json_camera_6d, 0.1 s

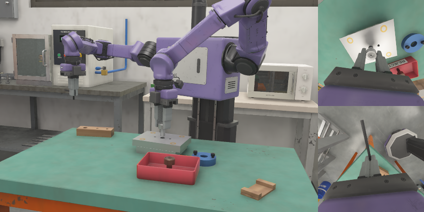R -363 -57 1395, -2 98 18, 78 -9 62, 5. L 13 62 1119, -2 98 18, 63 15 -76, 31. Base. Camera 360, 2 -98 -18
{"right": {"position": [-0.363, -0.057, 1.395], "rotation": [-0.629, -0.155, 0.762, 0.777, -0.095, 0.622], "gripper": 0.005}, "left": {"position": [0.013, 0.062, 1.119], "rotation": [0.777, -0.098, 0.622, 0.629, 0.151, -0.762], "gripper": 0.031}, "base": [0.000, 0.000, 0.000]}

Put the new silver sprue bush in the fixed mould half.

{"right": {"position": [-0.363, -0.057, 1.395], "rotation": [-0.629, -0.155, 0.762, 0.777, -0.095, 0.622], "gripper": 0.000}, "left": {"position": [0.013, 0.064, 1.120], "rotation": [0.777, -0.098, 0.622, 0.629, 0.151, -0.762], "gripper": 0.000}, "base": [0.000, 0.000, 0.000]}
